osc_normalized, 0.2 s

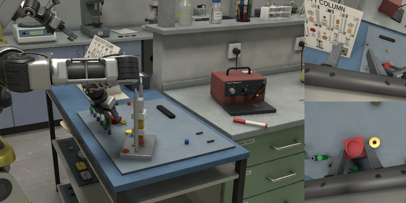R 462 -51 38, 51 14 -85, 27 -96 0, 44. L 460 241 343, 78 -13 -62, -17 -98 0, 54. Base. Camera -296 -1194 607, 61 71 -34, 76 -65 0

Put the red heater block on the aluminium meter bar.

[0.000, 0.000, 0.044, 0.000, 0.000, 0.000, 0.31, 0.000, 0.000, 0.000, 0.000, 0.000, 0.000, 0.01, 0.000, 0.000, 0.000]
